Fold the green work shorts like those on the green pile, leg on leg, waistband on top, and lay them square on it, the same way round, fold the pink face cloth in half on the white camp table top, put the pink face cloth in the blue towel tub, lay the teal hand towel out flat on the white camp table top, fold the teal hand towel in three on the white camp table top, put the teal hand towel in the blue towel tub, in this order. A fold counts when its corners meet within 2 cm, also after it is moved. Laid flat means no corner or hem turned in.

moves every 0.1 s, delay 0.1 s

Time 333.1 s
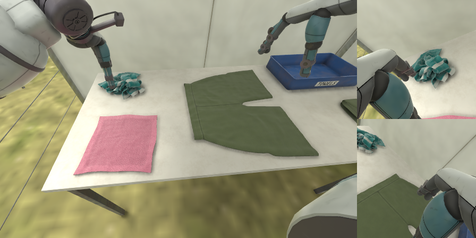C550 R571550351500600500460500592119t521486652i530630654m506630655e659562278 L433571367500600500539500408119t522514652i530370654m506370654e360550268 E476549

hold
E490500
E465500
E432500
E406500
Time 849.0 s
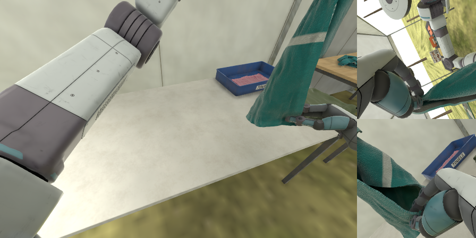C544 R586577336410526536537500593000t522549652i530569654m506568654e655539185 L572461351592517464536500593000t522447651i531431654m506434652e467524353 E526543

hold
hold
hold
hold
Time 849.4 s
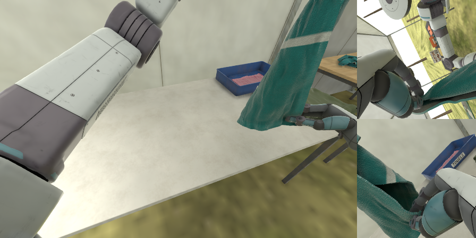C544 R586577336410526536537500593000t522549652i530569654m506568654e655539185 L572461351592517464536500593000t522447651i531431654m506434652e467524353 E526543

hold
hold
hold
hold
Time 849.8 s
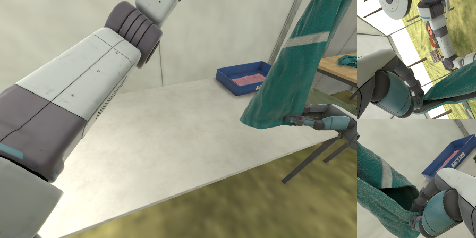C544 R586577336410526536537500593000t522549652i530569654m506568654e655539185 L572461351592517464536500593000t522447651i531431654m506434652e467524353 E526543

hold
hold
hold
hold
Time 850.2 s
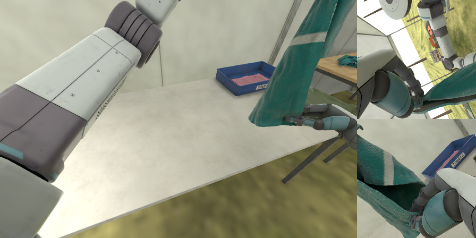C544 R586577336410526536537500593000t522549652i530569654m506568654e655539185 L572461351592517464536500593000t522447651i531431654m506434652e467524353 E526543

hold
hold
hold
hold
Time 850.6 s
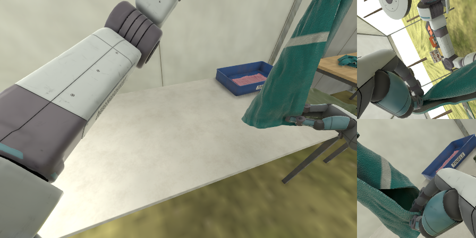C544 R586577336410526536537500593000t522549652i530569654m506568654e655539185 L572461351592517464536500593000t522447651i531431654m506434652e467524353 E526543

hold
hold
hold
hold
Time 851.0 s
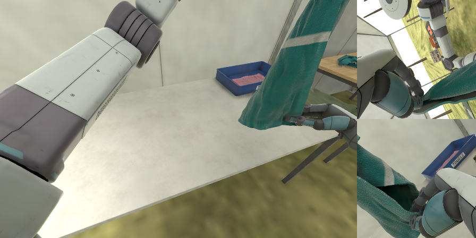C544 R586577336410526536537500593000t522549652i530569654m506568654e655539185 L572461351592517464536500593000t522447651i531431654m506434652e467524353 E526543

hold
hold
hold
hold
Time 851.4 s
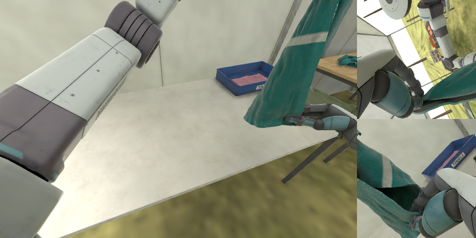C544 R586577336410526536537500593000t522549652i530569654m506568654e655539185 L572461351592517464536500593000t522447651i531431654m506434652e467524353 E526543

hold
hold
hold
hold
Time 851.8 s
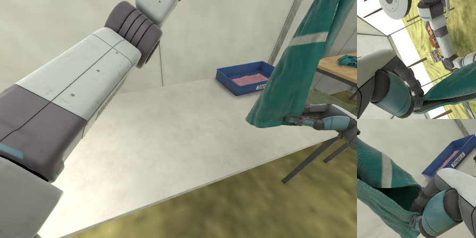C544 R586577336410526536537500593000t522549652i530569654m506568654e655539185 L572461351592517464536500593000t522447651i531431654m506434652e467524353 E526543

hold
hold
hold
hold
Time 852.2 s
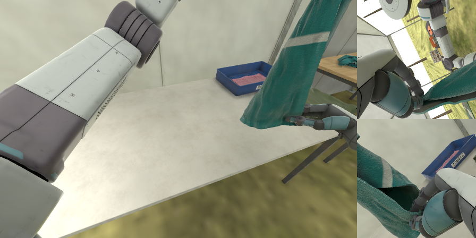C544 R586577336410526536537500593000t522549652i530569654m506568654e655539185 L572461351592517464536500593000t522447651i531431654m506434652e467524353 E526543

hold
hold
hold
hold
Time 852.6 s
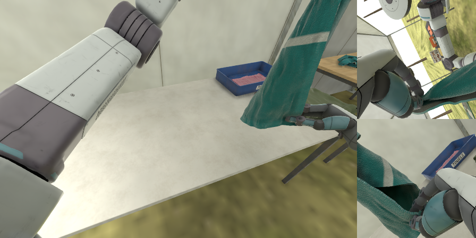C544 R586577336410526536537500593000t522549652i530569654m506568654e655539185 L572461351592517464536500593000t522447651i531431654m506434652e467524353 E526543

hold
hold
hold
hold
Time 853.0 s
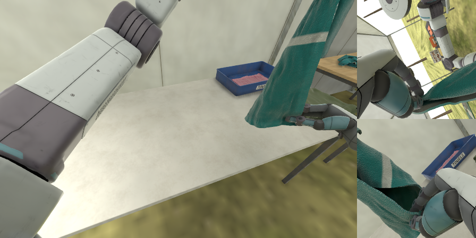C544 R586577336410526536537500593000t522549652i530569654m506568654e655539185 L572461351592517464536500593000t522447651i531431654m506434652e467524353 E526543

R496499500 L496500500500498500500
R493498501500501500500 L493501500500496501500
R490498501500502500500 L489501502500495501500
R489498501500503499500 L488501503500495501500
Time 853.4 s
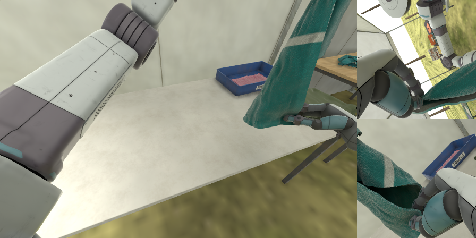C544 R584576336411526536538500593000t522549652i530569654m506568654e655539186 L570461351593518468533500595000t522447651i531431654m506434652e464525354 E526543

R488498501499503498500 L486501506500494501500
R487497501499503498500 L484502509500493502500
R486496501499503497500 L482502512501492503500e473500503
R485496502499503497500 L480501513501491504500e473496503
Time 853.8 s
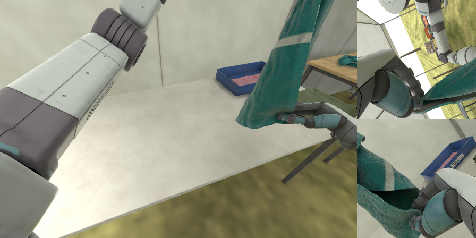C544 R579576336413528540542500591000t522549652i530569654m506568654e655538187 L564462355595520477523500597000t522447651i531431654m506434652e457527355 E526543

R483495502499503497500e500494507 L479501514501491504500e472497502
R483496501498503497500e500495508 L478503515500490504500e473499502
R483496501498504496500e500493509 L478503516500490504500e472498501
R482496502498504496500e500492511 L477503517500489505500e471497500
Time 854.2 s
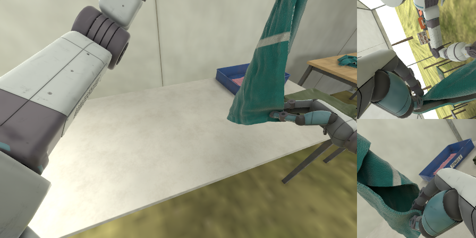C544 R573574337416533543546500589000t522549652i530569654m506568654e655535190 L556463362596526491509500600000t522447651i531431654m506434652e445526356 E526543

R480494502498504496500e499492513 L475502518500489505500e469496499
R479495501497504495500 L474503518500488505500
R479495501497505495500 L474504519500488506500
R479495501497505495500 L473505519500488506500
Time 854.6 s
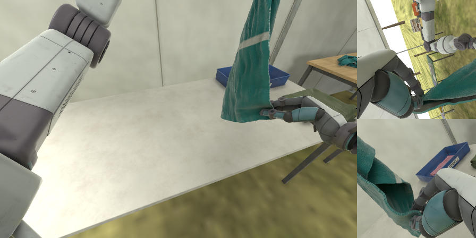C544 R564572338423541548553500585000t522549652i530569654m506568654e655531197 L544465371593534510490500599000t522447651i531431654m506434652e429525356 E526543

R478494502497505495500 L473505520499487506500
R477494502497505495500e497485526 L472505521499486506500e468493495
R476494501496505495500 L472506521498486506500e468491494
R476494500496505495500 L471506520498486507500
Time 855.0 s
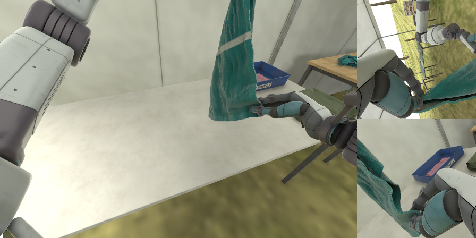C544 R555570339429548551558500581000t522549652i530569654m506568654e654527204 L533467380587542525473500596000t522447651i531431654m506434652e419523354 E526543

R476493501496505495500 L471507520498486507500
R476494500496505495500 L471508520497486506500
R475494500496505494500e488479536 L471510521496486506500
R474494499495506494500e486476538 L471510521496485507500
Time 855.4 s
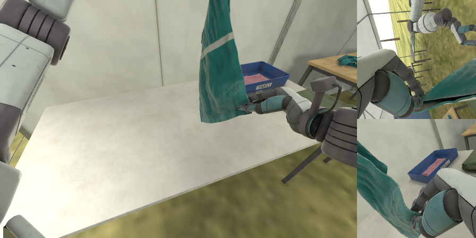C544 R546568339436556553564500577000t522549652i530569654m506568654e651520217 L520471389576551540453500588000t522447651i531431654m506434652e408521352 E526543

R474493499495506495500e483472538 L471510520496485507500
R474494498495505495500t502522492 L471511519496485506500
R475493498495505494500 L471512518495485506500e478495491
R475493498494506494500 L472513518495485506500e479495491
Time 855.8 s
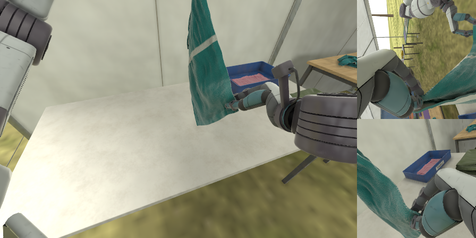C544 R535566338445564554570500571000t522549652i530569655m506568654e644510232 L507476398561560552435500576000t522447651i531431654m506434652e399520348 E526543

R475493497494506495500i499484493 L472513517495485506500e482497492
R474493497494506495500e474484537 L472514517494485505500e482498493
R475494496494505495500e475494536 L472515516493485505500m501504499
R475493495494505495500e472490535 L473515515493485505500
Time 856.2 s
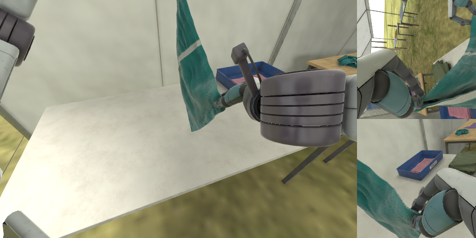C544 R525563337455573552576500565000t522550652i531569655m506568654e634500248 L495483406543569557420500560000t522447651i531431654m506434652e390519345 E526543

R476493494494505495500e468482532 L474516514494485504500
R475494494494505495500e466478530 L473517513494485504500
R475493493494505495500e465477527 L473517512493486504500
R476493493493506495500e463478526 L474517511492486503500
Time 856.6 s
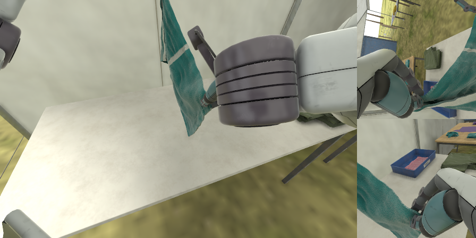C544 R515561334464580549581500559000t522550652i531569655m506568654e621494262 L482490412526578558409500541000t522447651i531431654m506434653e383519341 E526543

R477494492493505495500e464480523 L476518510492486502500
R477494491493505496500e466481520 L476519509492486502500
R478494491493505496500 L477520507493487502500
R478494491493505496500 L477520506493487502500
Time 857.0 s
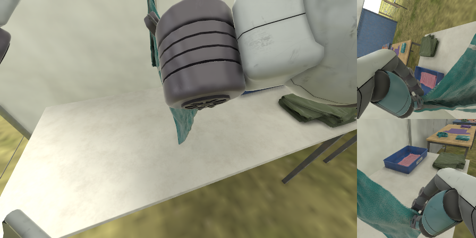C544 R506558330473586543585500552000t521550652i531569655m506568654e606485272 L471499416512585552402501521000t522447651i531431654m506434653e378520338 E526543

R478494490494504496500 L477520505492488502500
R479494490494504496500 L478520505492488501500
R480494490493504496500e469485510 L478520504492488500500
R480494490493504497500e468479505 L479521503493489500500
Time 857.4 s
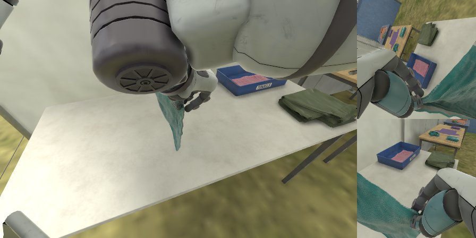C544 R497556326481591536588500547000t521550652i531569655m506568654e593480279 L461508418501590543400500503000t522447651i531431654m506434653e373523336 E526543

R480494489493504497500e469480504 L479520501493489500500
R481494489494504497500 L480520500493489500500
R482495489494504497500 L481520500493490499500
R483495490494504497500 L483521500493491499500
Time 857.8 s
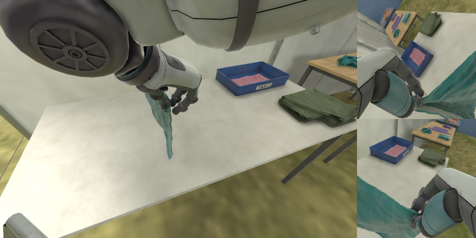C544 R489554321487595529591500541000t521550652i531569654m506568654e580473281 L452517419495594533401500487000t522447651i531431654m506434653e368526332 E526543

R484496490494503498500 L483520499493492499500
R484495489494503498500 L483520498493492499500
R484495489494503498500 L483519497494493498500
R484495489494502498500e479494502 L484518496494493498500
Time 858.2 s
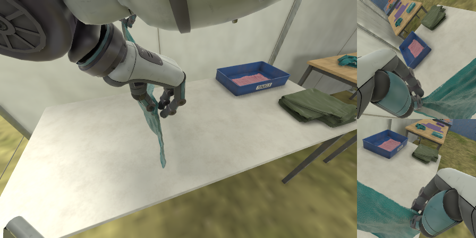C544 R482552316492598521593500536000t521550652i531569654m506569654e570471284 L445526418494597522403500475000t522447651i531431654m506434653e362529328 E526543

R485496490494502498500e478485496 L485518496494494498500e487503489
R486496490495502498500e477479491 L486518496495495498500
R487496490495501498500e480484493 L486516496495497498500
R488496490495500498500 L486517496495499499500
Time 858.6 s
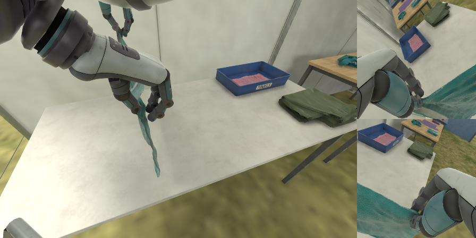C544 R476550311495599513594500534000t521550652i531569654m506569654e560465283 L438534416495599514406500467000t522447651i531431654m506434653e357531323 E526543

R489496492495500499500 L488515496495499498500
R489497493496500499500 L489516497495500498500
R490497493496500499500 L490514497496500499500
R491497493496500498500 L490513496496500499500
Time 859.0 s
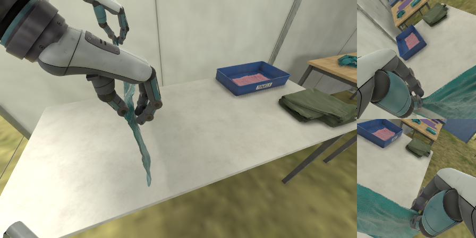C544 R471549307498600507594500534000t521550652i531569654m506569654e554463283 L433540414498600507406500467000t522447651i531431654m506434653e353533320 E526543

R492498493497500499500e488495498 L491511496496500499500
R492498494497500499500e488489493 L491511497497500499500
R493498494497500499500e488487491 L493510498497500499500
R494498495498500499500e489489492 L494508498
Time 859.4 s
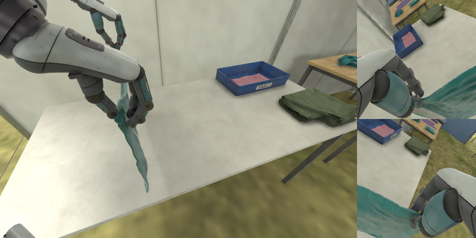C544 R468548304500600502594500534000t521550652i531569654m506569654e549461282 L429545412499600502406500466000t522447651i531431654m506434653e351534318 E526543

R496498498499500500500e494493495 L496504499
hold
hold
L501500500
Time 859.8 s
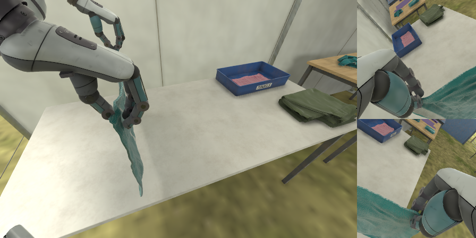C544 R467547303500600500594500534000t521550652i531569654m506569654e546458280 L428547412500600500406500467000t522447651i531431654m506434653e350535317 E526543

hold
hold
hold
hold
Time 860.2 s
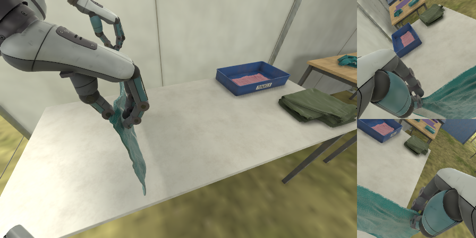C544 R467547303500600500594500534000t521550652i531569654m506569654e547458280 L428547412500600500406500467000t522447651i531431654m506434653e350535317 E526543

hold
hold
hold
hold
